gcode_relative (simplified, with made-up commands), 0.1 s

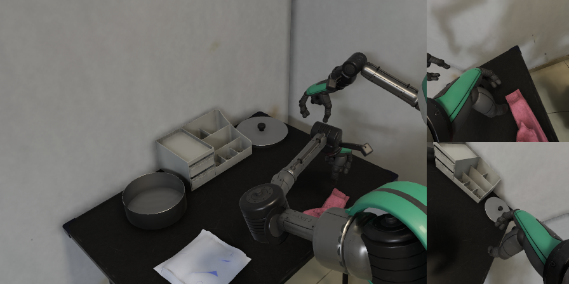R 684 -188 910, -2 1 -100, 94 33 -2, 52, tips 15 13 124, 24 80 125, 6 80 125, -10 40 66, -21 39 59. L 497 -120 823, -3 4 -100, -43 90 5, 52, tips 15 -13 125, 24 -80 125, 7 -80 125, -10 -40 66, -21 -39 59. Base. Camera -214 663 1679, 72 -38 -57, -51 -86 -7

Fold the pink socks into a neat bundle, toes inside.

T2 G91 G1 X-2.5 Y-1.4 Z-13.2 A0.0 B0.0 C0.0 S52.5
